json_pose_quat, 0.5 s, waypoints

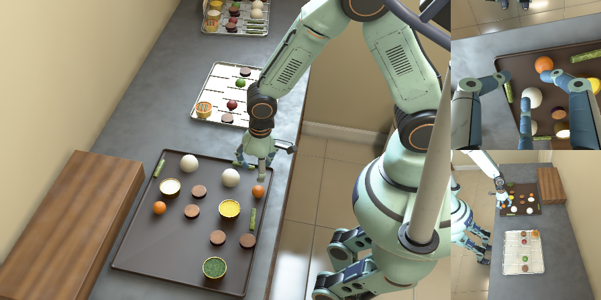R 343 118 73, 0 -1 -100, 47 88 -1, 53, tips 0 -35 147, 30 17 146, -30 17 146. Base. Camera 55 933 1067, 29 -62 -73, -91 -42 -1
{"arm": {"position": [0.343, 0.118, 0.073], "rotation": [0.000, 0.243, 0.970, -0.003], "gripper": 0.053, "thumb": [0.000, -0.035, 0.147], "index": [0.030, 0.017, 0.146], "middle": [-0.030, 0.017, 0.146]}, "base": [0.000, 0.000, 0.000]}

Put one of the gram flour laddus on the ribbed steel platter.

{"arm": {"position": [0.325, 0.154, 0.060], "rotation": [-0.003, 0.240, 0.971, 0.000]}}
